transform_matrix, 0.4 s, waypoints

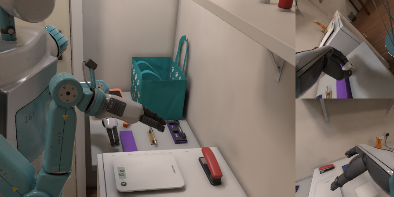R 470 -46 1097, 24 72 -65, 96 -29 4, 96, tips 15 -12 123, 21 106 124, 4 106 125. L 280 333 747, 19 4 -98, -57 82 -8, 23, tips 16 -28 124, 24 -66 125, 7 -65 125. Base. Camera 618 -782 1530, -16 88 -44, 98 21 7
right matrix: 0.160 0.957 0.241 0.470 0.634 -0.287 0.719 -0.046 0.757 0.038 -0.652 1.097; gripper: 0.096; thumb: 0.015 -0.012 0.123; index: 0.021 0.106 0.124; middle: 0.004 0.106 0.125
left matrix: -0.800 -0.568 0.194 0.280 -0.571 0.820 0.042 0.333 -0.183 -0.077 -0.980 0.747; gripper: 0.023; thumb: 0.016 -0.028 0.124; index: 0.024 -0.066 0.125; middle: 0.007 -0.065 0.125
base: 0.000 0.000 0.000

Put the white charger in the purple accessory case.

left matrix: -0.562 -0.787 0.256 0.331 -0.788 0.603 0.124 0.390 -0.252 -0.132 -0.959 0.786; gripper: 0.008; thumb: 0.017 -0.046 0.118; index: 0.023 -0.057 0.123; middle: 0.006 -0.055 0.122
